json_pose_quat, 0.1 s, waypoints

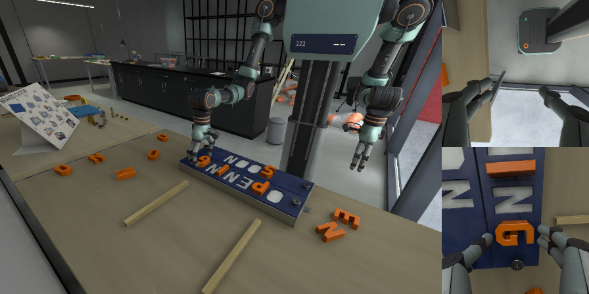R 499 -301 70, 2 0 -100, 99 -11 2, 74, tips 0 -46 145, 12 45 147, -12 45 147. L 263 230 106, 0 0 -100, -99 10 0, 77, tips 0 48 145, 12 -46 147, -12 -46 146. Base. Camera 1060 97 479, -77 -43 -46, -50 87 3
{"right": {"position": [0.499, -0.301, 0.070], "rotation": [0.006, 0.745, 0.667, 0.008], "gripper": 0.074, "thumb": [0.000, -0.046, 0.145], "index": [0.012, 0.045, 0.147], "middle": [-0.012, 0.045, 0.147]}, "left": {"position": [0.263, 0.230, 0.106], "rotation": [0.001, 0.670, -0.742, 0.000], "gripper": 0.077, "thumb": [0.000, 0.048, 0.145], "index": [0.012, -0.046, 0.147], "middle": [-0.012, -0.046, 0.146]}, "base": [0.000, 0.000, 0.000]}

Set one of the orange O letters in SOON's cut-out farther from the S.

{"right": {"position": [0.499, -0.301, 0.106], "rotation": [0.004, 0.745, 0.667, 0.002], "gripper": 0.078, "thumb": [0.000, -0.047, 0.146], "index": [0.012, 0.047, 0.147], "middle": [-0.012, 0.047, 0.147]}, "left": {"position": [0.262, 0.230, 0.105], "rotation": [-0.003, 0.670, -0.742, -0.001], "gripper": 0.079, "thumb": [0.000, 0.050, 0.145], "index": [0.012, -0.047, 0.146], "middle": [-0.012, -0.047, 0.146]}}
